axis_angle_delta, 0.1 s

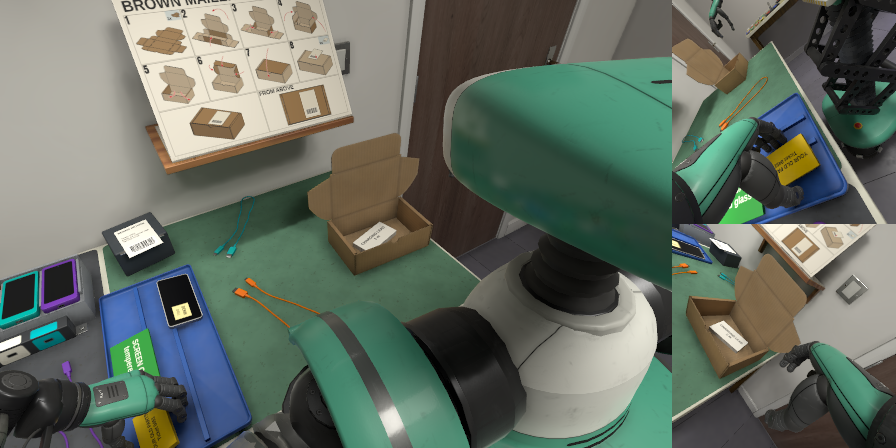R 465 -312 1024, 15 9 -98, 84 52 17, 66, tips 15 6 124, 24 87 126, 7 87 126, -10 40 66, -21 39 60. L 282 449 869, -2 -4 -100, -18 98 -3, 67, tips 15 -6 124, 21 -88 126, 4 -88 125, -13 -89 122, -27 -90 109. Base. Camera -72 279 1502, 70 -32 -64, -43 -90 -2

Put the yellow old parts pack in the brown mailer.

right position: 0.0 0.0 0.0; gripper: 6.6; thumb: 0.0 0.0 0.0; index: 0.0 0.0 0.0; middle: 0.0 0.0 0.0; ring: 0.0 -0.1 0.0; little: -0.1 0.0 -0.1
left position: 0.0 0.0 0.0; rotation: 0.40 -0.75 0.53 0.1; gripper: 6.1; thumb: 0.0 -0.7 0.0; index: 0.0 0.4 0.0; middle: 0.0 0.5 0.0; ring: 0.0 0.5 0.0; little: 0.0 0.4 0.0
base: 0.0 0.0 0.0
